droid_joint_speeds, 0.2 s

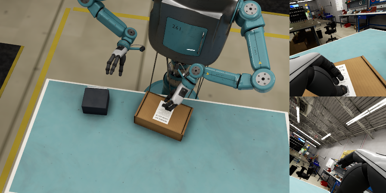R joints 30 69 -84 138 117 79 -60, 398 -244 192, 81 12 -57, 58 -17 79, 96, tips 15 -12 123, 22 105 124, 4 106 126. L joints 74 34 -106 124 12 -67 129, 412 23 107, 7 -49 -87, -99 -14 0, 13, tips 15 -33 124, 21 -60 125, 4 -61 126. Torso joints 374. Base. Camera 1164 132 1365, -51 -15 -85, -36 93 5

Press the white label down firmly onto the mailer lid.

[0.01, 0.01, 0.01, 0.01, 0.01, 0.00, -0.01, 0.00, 0.000, 0.000, 0.000, 0.000, 0.000, 0.000, 0.000, 0.000, 0.000, -0.11, -0.01, -0.07, 0.10, -0.18, -0.12, 0.09, 0.87, 0.000, 0.000, 0.000, 0.000, 0.000, 0.000, 0.000, 0.000, 0.000, -0.005, 0.000, 0.000, 0.00]
